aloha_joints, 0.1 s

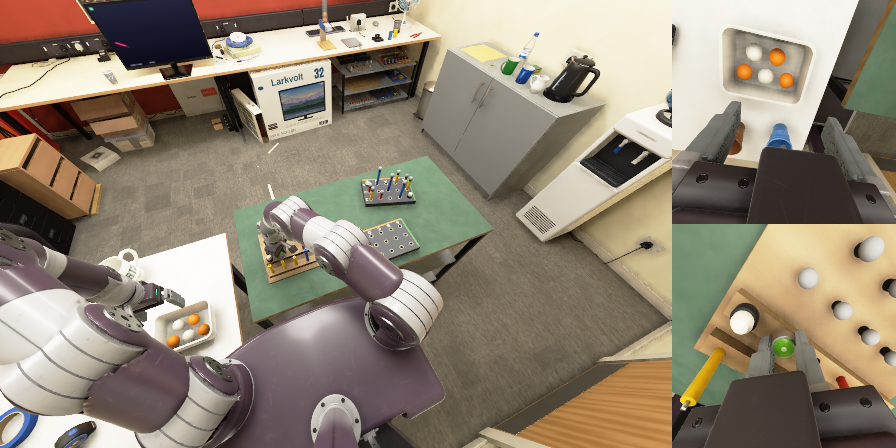R joints -25 82 11 55 0 32 -23, 502 22 804, 0 0 -100, 75 -66 0, 26. L joints 33 38 11 113 0 18 -33, 360 384 990, 0 0 -100, 0 -100 0, 94. Torso joints 836. Base. Camera 9 -25 1699, 51 -21 -83, -38 -92 0
[0.576, 0.668, 0.184, 1.980, 0.000, 0.310, -0.577, 1.00, -0.445, 1.429, 0.190, 0.963, -0.004, 0.556, -0.401, 0.28, 0.836, 0.000, 0.000, 0.000]

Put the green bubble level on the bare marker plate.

[0.577, 0.668, 0.184, 1.981, 0.001, 0.309, -0.577, 1.00, -0.445, 1.388, 0.200, 0.996, -0.004, 0.552, -0.401, 0.00, 0.836, 0.000, 0.000, 0.000]
